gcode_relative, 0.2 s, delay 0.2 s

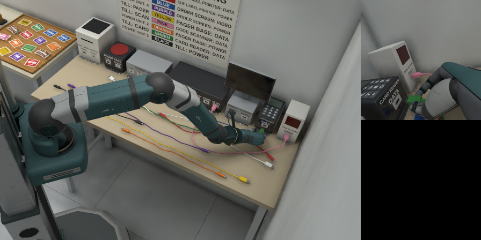R 839 -55 895, 71 48 -51, 58 -82 4, 4, tips 15 33 124, 16 60 125, 7 44 63. Base. Camera 101 -826 2039, 29 61 -74, 93 -37 6

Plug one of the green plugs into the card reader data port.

G91 G1 X0.0 Y0.0 Z0.0 A0.0 B0.0 C0.0 S0.5
